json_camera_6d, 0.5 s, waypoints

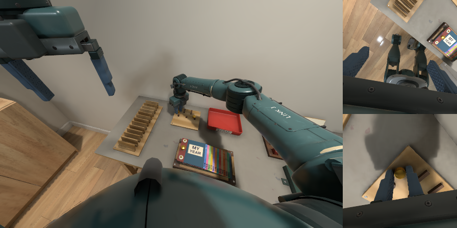R 45 -20 720, 0 69 73, 78 -46 43, 24. L -184 -46 226, 0 69 73, 99 -10 10, 110. Base. Head -8 47. Camera 532, 0 -69 -73
{"right": {"position": [0.045, -0.020, 0.720], "rotation": [-0.630, -0.566, 0.532, 0.776, -0.459, 0.432], "gripper": 0.024}, "left": {"position": [-0.184, -0.046, 0.226], "rotation": [-0.141, -0.718, 0.681, 0.990, -0.104, 0.096], "gripper": 0.110}, "base": [0.000, 0.000, 0.000], "head": [-0.140, 0.813]}

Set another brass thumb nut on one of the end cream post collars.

{"right": {"position": [0.045, -0.027, 0.712], "rotation": [-0.651, -0.553, 0.520, 0.759, -0.474, 0.446], "gripper": 0.011}, "left": {"position": [-0.184, -0.046, 0.226], "rotation": [-0.141, -0.718, 0.681, 0.990, -0.104, 0.096], "gripper": 0.110}, "base": [0.000, 0.000, 0.000], "head": [-0.140, 0.813]}
